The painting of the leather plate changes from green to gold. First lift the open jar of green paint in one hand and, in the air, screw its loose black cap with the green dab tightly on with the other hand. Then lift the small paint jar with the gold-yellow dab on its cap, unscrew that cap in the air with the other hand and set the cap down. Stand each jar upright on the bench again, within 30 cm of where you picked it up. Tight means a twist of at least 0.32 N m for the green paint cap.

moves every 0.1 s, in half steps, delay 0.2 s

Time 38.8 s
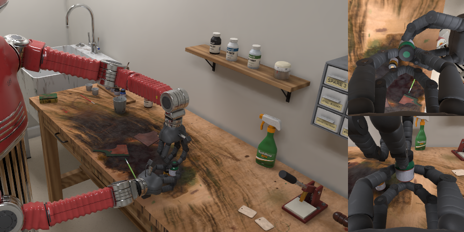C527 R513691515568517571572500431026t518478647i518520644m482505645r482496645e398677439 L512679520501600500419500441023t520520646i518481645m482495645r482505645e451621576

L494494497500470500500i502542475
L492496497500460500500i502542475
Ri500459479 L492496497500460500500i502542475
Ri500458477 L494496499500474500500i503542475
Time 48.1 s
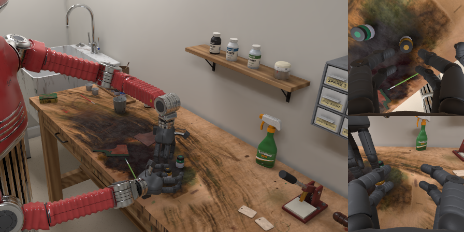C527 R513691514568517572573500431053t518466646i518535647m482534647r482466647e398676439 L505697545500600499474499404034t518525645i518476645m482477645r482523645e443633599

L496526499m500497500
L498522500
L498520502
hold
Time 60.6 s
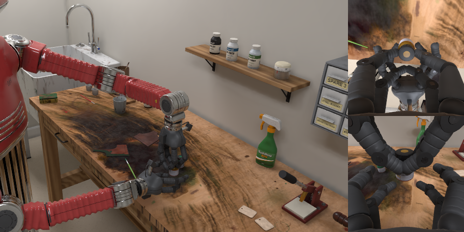C527 R513691514568517572573500431114t518434647i518563647m482531646r482469646e398676439 L511679513500600501568501427024t518520645i518481645m482497646r482506646e450623568

Rt501491498i500511497
Rt501492497i500508497 L498496500500504500500
R500486502t500491497i500507497 L498496502500520500500
R500476502t500492497i500507497 L495496505500542500500
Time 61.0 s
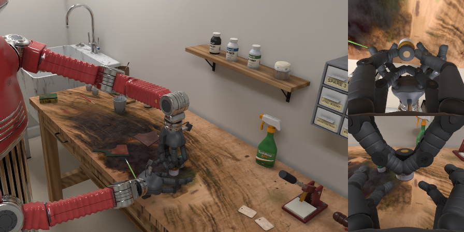C527 R513691514568517572573500431126t519423645i518579643m482532646r482467646e398676439 L511679513500600501567501426024t518520645i518481645m482497646r482506646e450623568

R501466504 L494496511498568500500
R501462504t500495497i500504498 L494498515498588500500
R503464505t500497498i500504498 L494496513500596500500e499502518
R502470502t500499499i500504498 L498496514500598500500
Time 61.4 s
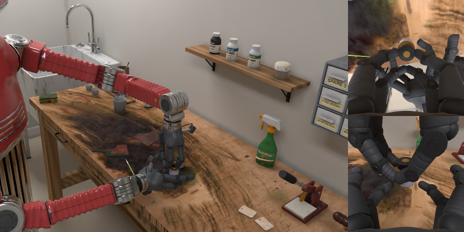C527 R514684515568517572573500431126t518414641i518586640m482532646r482467646e399675438 L510679515500600500519500402024t518520645i518481645m482497646r482506646e450623571

R500480502i500503499 L500496514500600500500
Rt500501501i500503499 L503496517500600500500
Ri500503499 L506496513500598500500
L506496511498598500500
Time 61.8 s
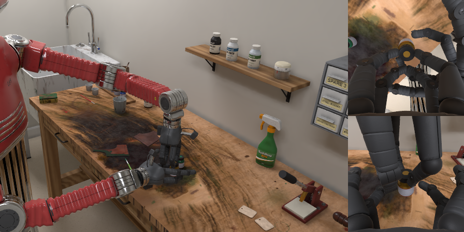C527 R514681516568517572573500431126t518414641i518590638m482532646r482467646e400675438 L511679518500600501458501409024t518520645i518481645m482497646r482506646e451622574

L509498509500600500500
Rt500501500 L511498508500600500500
L512496504500598500500
L512496502500596500500
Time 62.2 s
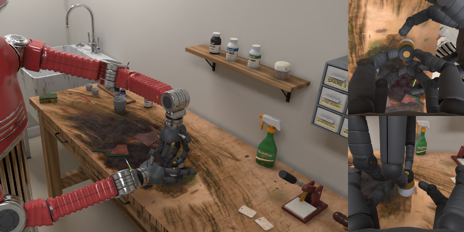C527 R514681516568517572573500431126t518414641i518592637m482532646r482467646e400675438 L513679520500600500408500460024t518520645i518481645m482497646r482506646e451619574

L510496502500580500500
L508496501500558500500
L504496501500530500500
L500496498500512500500
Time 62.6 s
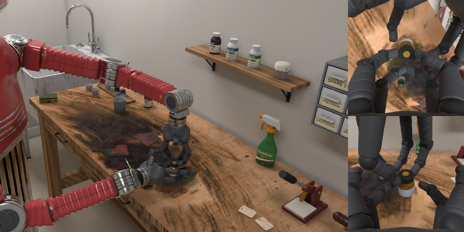C527 R514681516568517572573500431126t518415641i518592637m482532646r482467646e400675438 L515679520500600500401500516024t518520645i518481645m482497646r482506646e452617572

hold
hold
Rt500505502m500490500r500510500
Rt500500501m500489500r500511500
Rt500499500m500483496r500517496
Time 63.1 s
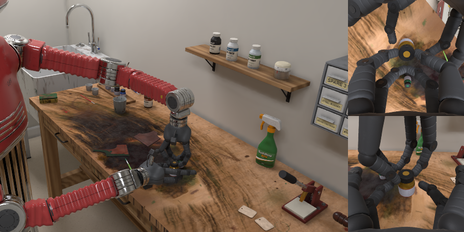C527 R514681516568517572573500431126t518415641i518592637m482532646r482468646e400675438 L516679520500600500402500521024t518520645i518481645m482497646r482506646e452617572

Rm500483495r500517495
Rt500499499m500483494r500517494 L498496502
Rm500483494r500517494
hold
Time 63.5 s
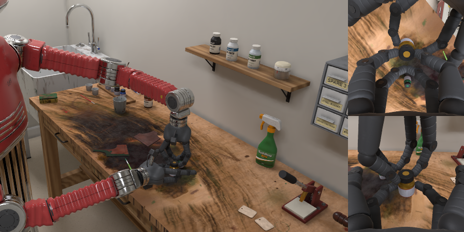C527 R514681516568517572573500431126t518415642i518592637m482523646r482478645e400675438 L515679520500600500402500521024t518520645i518481645m482497646r482506646e452617572

Rt500499499
hold
hold
L494496501500480500500
L492496501500458500500
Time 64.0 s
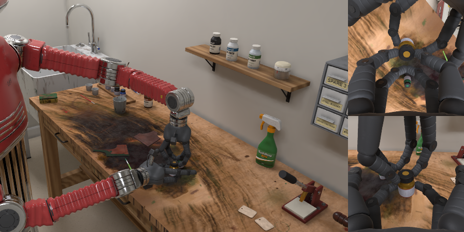C527 R514681516568517572573500431126t518414641i518592637m482522645r482478645e400675438 L515679520500600500402500520024t518520645i518481645m482497646r482506646e452617572

L488496500500432500500
L486496498500412500500e496514510
L484496498500402500500e496518510
L485496496500404500500
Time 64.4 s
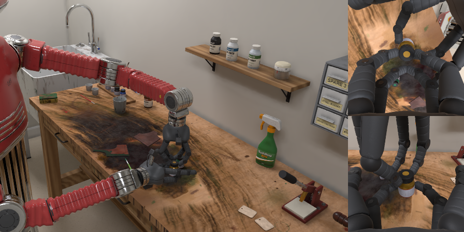C527 R514681516568517572573500431126t518414640i518592637m482522645r482478645e400675438 L513679520499600500403499476024t518520645i518481645m482497646r482506646e451619574

L487496492500404500500
L487496490500402500500
L490496488500402500500
L492496487500400500500
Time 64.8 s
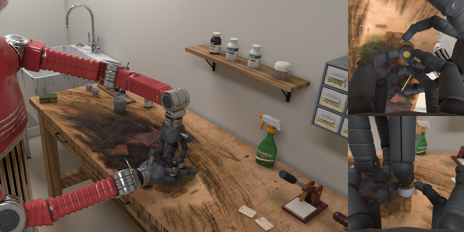C527 R514681516568517572573500431126t518414640i518592637m482522645r482478645e400675438 L511679518499600499449499414024t518520645i518481645m482497646r482506646e451621575

L494496485500402500500
L498496486500400500500
L500496486502402500500
L502496486502402500500e496512477
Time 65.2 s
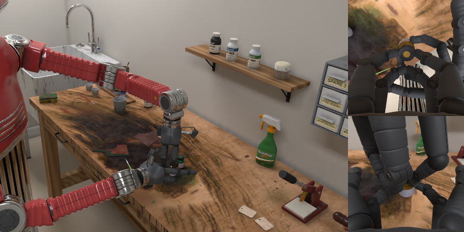C527 R514681516568517572573500431126t518414640i518592637m482522645r482478645e400675438 L510678516499600499509499400024t518520645i518481645m482497646r482506646e451623573

L504496486500402500500
L508496489500402500500i499542475
L509496491502404498500i499541475
L509496491502400498500i499541475
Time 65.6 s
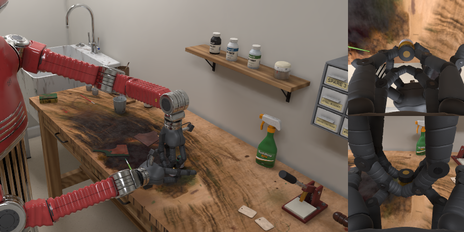C527 R514681516568517572573500431126t518414640i518592637m482522645r482478645e400675438 L512678513500600499577500436024t518520645i518481645m482497646r482506646e450624568

L511496494500402500500i499541475
L512494498500402500500i499541475
L512496500500402500500i499541475
L512496502500402498500i499541475
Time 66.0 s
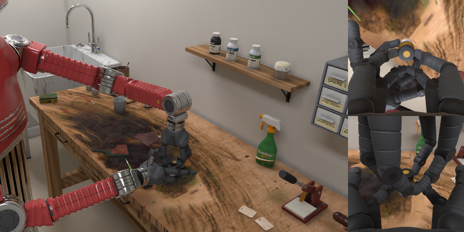C527 R514681516568517572573500431126t518414640i518592637m482522645r482478645e400675438 L514678512500600500600500493024t518520645i518481645m482497646r482506646e450624563

L511496506500404500500i499541475
L511496508500402500500i499541475
L511496510500402500500i499541475
L508496511500402500500i499541475
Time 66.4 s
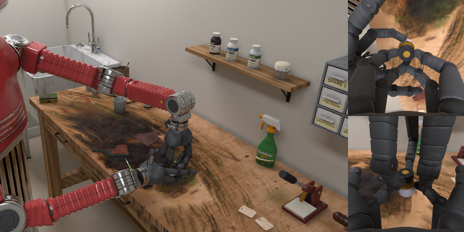C527 R514681516568517572573500431126t518414640i518592637m482522645r482478645e400675438 L517678512500600499580500560024t518520645i518481645m482497646r482506646e450623560

L506494513500402500500i499542475e497508495
L504496515502402500500i499542475
L500496514502404500500i499542475
L498496514500406500500i498542475
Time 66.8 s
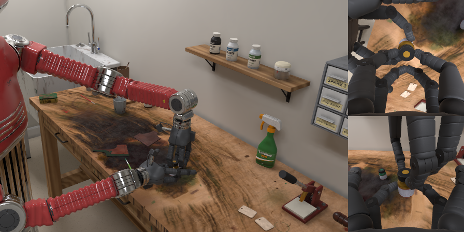C527 R514681516568517572573500431126t518414640i518592637m482522645r482478645e400675438 L519678515500600500513500599024t518520645i518481645m482497646r482506646e449624559

L496496514500422500500i498541475
L496496510500442500500i498541475
L497492504500468500500i498542475
L498490502i498542475
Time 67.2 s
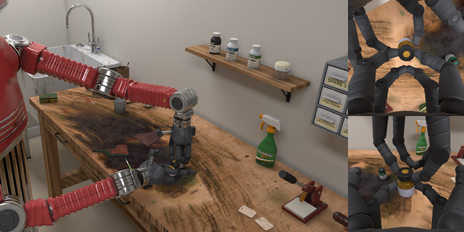C527 R514682516568517572573500431126t518414640i518592637m482522645r482478645e400675438 L519678517500600500465500594024t518520645i518481645m482497646r482506646e449625561

Li498541475
Li498541475
Li498541475
Li498542475
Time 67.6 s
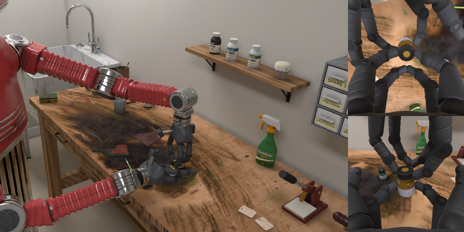C527 R514681516568517572573500431126t518414640i518592637m482522645r482478645e400675438 L519677518500600500461500592024t518520645i518481645m482497646r482506646e449625561

L498494500i498542475
L498480500i498541475
R498498500 L498462502i498541475
R498510500 L496452510500502500500i498541475
R498524500 L493454519500506500500i498541475
R496534497 L489472547500516500500i498541475
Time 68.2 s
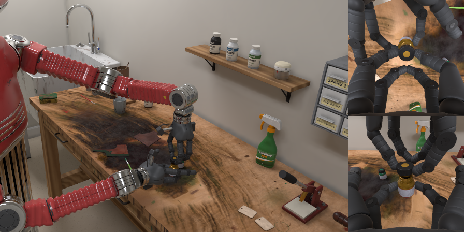C527 R514682516568517572573500431126t518414640i518592637m482522645r482478645e400675438 L518672518500600500461500592024t518520645i518481645m482497646r482506646e450623563

R496538489 L485490572500524500500i498541475
R490538476 L484518578498528500500i498541475
R484538463500502500500 L485542567498526500500i498541475
R484542461 L490572541500522502500i498541475
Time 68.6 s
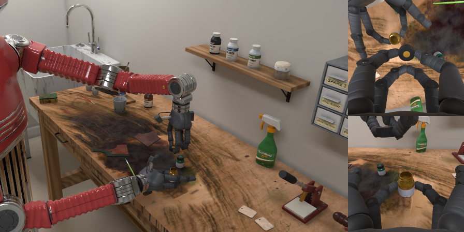C527 R514689514568517572573500431126t518414640i518592637m482522645r482478645e398676438 L516668529500600500473500596024t518520645i518481645m482497646r482506646e449627576

R489542470 L492594523502518502500i498541475
R494544485 L496602512502516500500i498541475
R497544493 L496598510500514500500i498541475
R496534499 L497584506i498541475e483538491
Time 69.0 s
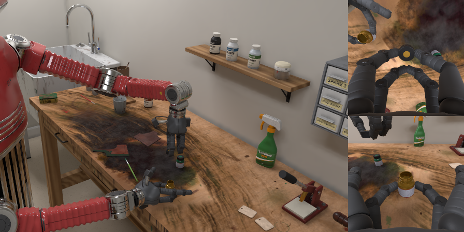C527 R511700507568517571572500431126t518414640i518592637m482522645r482478645e394679439 L515688537500600500490500599024t518520645i518481645m482497646r482506646e446635581

R498522500 L497574504500504498500i498541475e486534488
R498514500 L498564500500502498500i498541475
R498510500 L498558500i498542475
R498504502 L498542500i498542475
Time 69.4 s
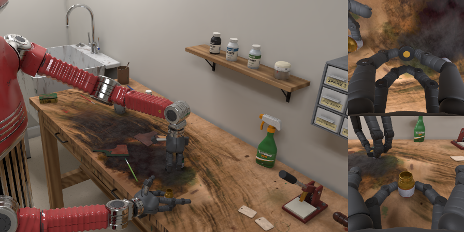C527 R511706507568517571572500431126t518414640i518592637m482522645r482478645e393680442 L515704538500600500494500600024t518520645i518481645m482497646r482506646e443642579

L498530502i498541475
L498518500i498541475
L498514500i498541475
L498506498i498542475
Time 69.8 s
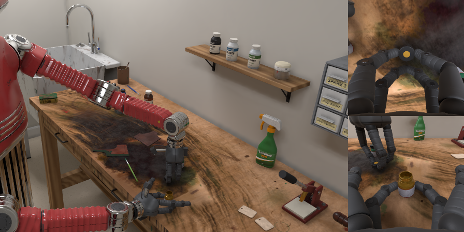C527 R511707507568517571572500431126t518414640i518592637m482522645r482478645e393680443 L514712538500600500494500600024t518520645i518481645m482497646r482506646e442644577

L498500500i498542475
Li498541475
R498498500 Li498541475
Li498541475
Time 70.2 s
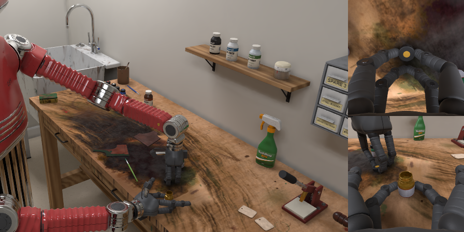C527 R511707507568517571572500431126t518414640i518592637m482522645r482478645e393680443 L514713538500600500494500600024t518520645i518481645m482497646r482506646e442644576

Rt500511505i500480510m500503502r500498502 Lt500477490i499533483m500533477r500468479
Rt500522506i500476509m500503501r500498501 Lt500492497i499512496m500512494r500488494
Rt500524505i500476508m500502501r500498501 Lt500501500i500500501m500500501r500500501
Rt500519502i500484502 Li500499500m500499500r500501500
Rt500513500i500488501
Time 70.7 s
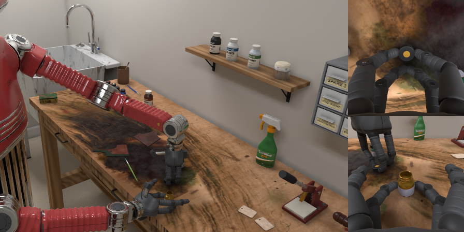C527 R511707507568517571572500431121t518433646i518571646m482525647r482476647e393680443 L514713538500600500494500600026t518522646i518480646m482496646r482508646e442644576

Rt500511500i500488500 Lt500500499i500500499m500499499r500500499
Rt500511500i500489500 Lt500502500i500498500m500498500r500502500
Rt500511500i500488500 Lt500508500i500494500m500492500r500508500
Ri500489500 Lt500513501i500488500m500485500r500515500
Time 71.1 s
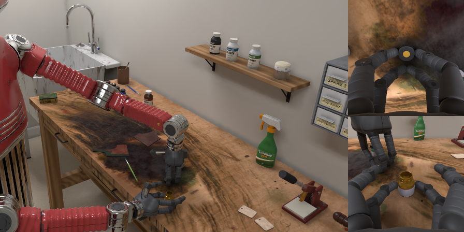C527 R511707507568517571572500431091t518449647i518556647m482525647r482476647e393680443 L514713538500600500494500600030t518523645i518478646m482495646r482509646e442644576

Rt500506500i500488500 Lt500513501i500483500m500476500r500524500
Rt500505500i500490500 Lt500508501i500483500m500473500r500524500
Rt500504500i500495500 Lt500502500i500487500m500475499r500521500
Rt500504500i500496500m500513500r500486500 Lt500499500i500495500m500481499r500514500
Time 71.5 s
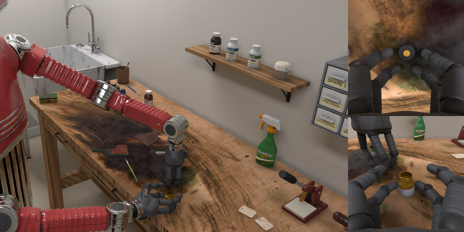C527 R511707507568517571572500431068t518458647i518542647m482525647r482476647e393680443 L514713538500600500494500600058t518537647i518463646m482475646r482528646e442644576

Rt500501500i500498500m500514500r500485500 Li500501500m500494500r500505500
Lt500496500i500505501m500503501r500497501
Lt500496500m500505501
Rr500498500 Li500505501m500505501
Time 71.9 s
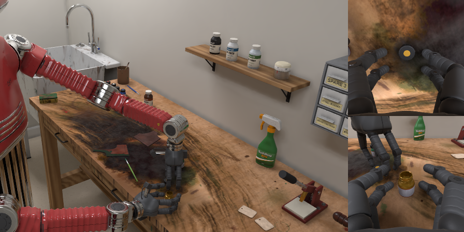C527 R511707507568517571572500431062t518461647i518539647m482537647r482462647e393680443 L514713538500600500494500600059t518535647i518460646m482461646r482538646e442644576

Li500505500m500505500r500495500
Li500505500m500505500r500495500
Li500505500r500496500
Lt500499500i500503500r500498500
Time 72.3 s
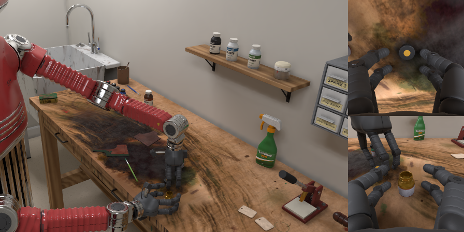C527 R511707507568517571572500431062t518461647i518539647m482538647r482461647e393680443 L514713538500600500494500600053t518532647i518464647m482467646r482534646e442644576

Lt500486497i500520496m500519496r500481496
R498496500 Lt500476492i500533489m500532489r500467489
R487492490 L500486500t500503501i500500501m500497501r500502501
R475488476 L498470500
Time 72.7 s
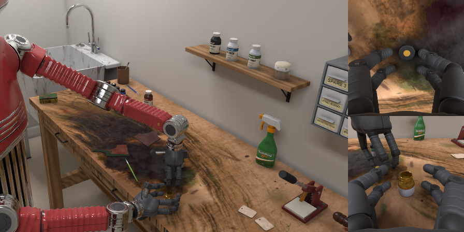C527 R511707507568517571572500431062t518461647i518539647m482538647r482461647e393680443 L514713538500600500494500600025t518521644i518479643m482488641r482513641e442644576

R467486466e469506451 L498454500t500513503i500486504
R463482464e466504446 L498446500t500505501i500493501r500509501
R465472464500500500500e466502446 L500430500t500501500i500498500m500497500
R467458468e470498447 L498418502
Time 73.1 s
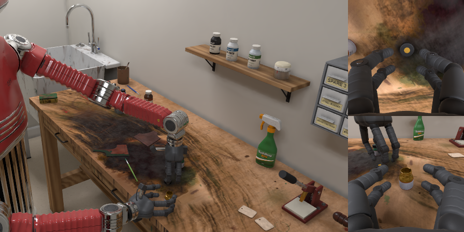C527 R505705501568517571572500431062t518461647i518539647m482538647r482461647e388681434 L514706538500600500494500600050t518533647i518467647m482469647r482531647e443642579

R470436473e479490440 L498412502
R471424475500500500500e483486439 L500418500
R479432480e489486452 L498438500t500499500
R484450485 L498454500
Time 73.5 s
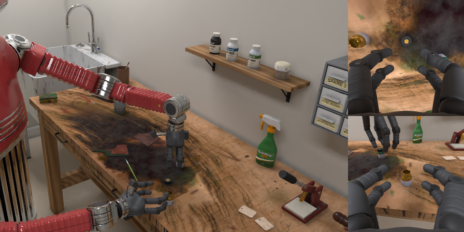C527 R499694494569518571572500430062t518461647i518539647m482538647r482461647e383679422 L514689538500600500494500600050t518533647i518467647m482468647r482532647e445637582

R491472493 L498476502
R496488497
hold
hold
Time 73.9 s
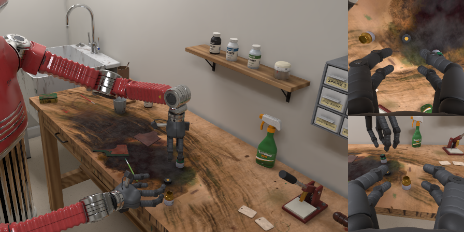C527 R497687492568518571572500430062t518461647i518539647m482538647r482461647e382678417 L514683538500600500494500600049t518532647i518467647m482468647r482532647e446634583

hold
hold
L498498500
hold
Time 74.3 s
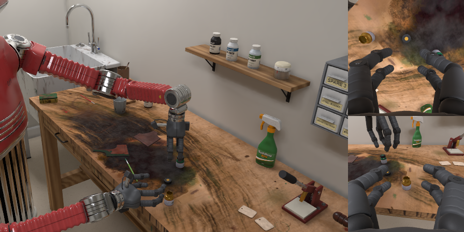C527 R497687492568518571572500430062t518461647i518539647m482538647r482461647e382678417 L514683538500600500494500600049t518532647i518467647m482468647r482532647e446634583

hold
hold
hold
hold
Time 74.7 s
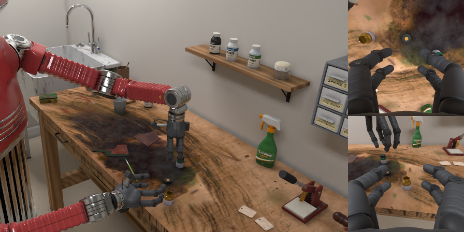C527 R497687492568518571572500430062t518461647i518539647m482538647r482461647e382678417 L514684538500600500494500600049t518532647i518467647m482468647r482532647e446634582

done
